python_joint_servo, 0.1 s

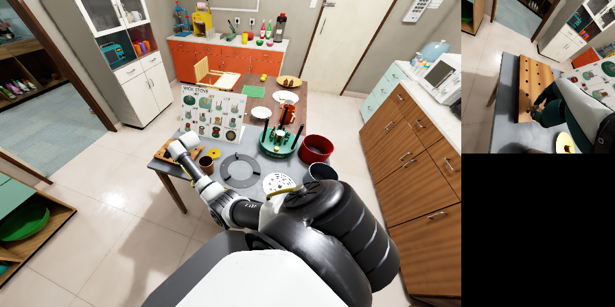R joints 29 -2 73 -3 -65 1, 607 -216 71, 0 0 -100, 100 0 0, 1, tips 15 34 124, 16 57 125, 6 43 73, -10 40 65, -21 39 59. Torso joints 413. Base. Head -41 49. Camera 54 -55 713, 49 -43 -76, -66 -75 0
arm.servo_j([0.512, -0.036, 1.282, -0.047, -1.139, 0.015])
arm.gripper.move(0.001)
arm.move_thumb(0.015, 0.034, 0.124)
arm.move_index(0.016, 0.057, 0.125)
arm.move_middle(0.006, 0.043, 0.073)
arm.move_ring(-0.010, 0.040, 0.065)
arm.move_little(-0.021, 0.039, 0.059)
torso.move(0.413)
base.move(0.000, 0.000, 0.000)
head.move(-0.723, 0.850)

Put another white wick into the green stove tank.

arm.gripper.move(0.000)
arm.move_thumb(0.016, 0.046, 0.120)
arm.move_index(0.018, 0.049, 0.121)
arm.move_middle(0.006, 0.043, 0.070)
arm.move_ring(-0.010, 0.040, 0.062)
arm.move_little(-0.020, 0.039, 0.057)
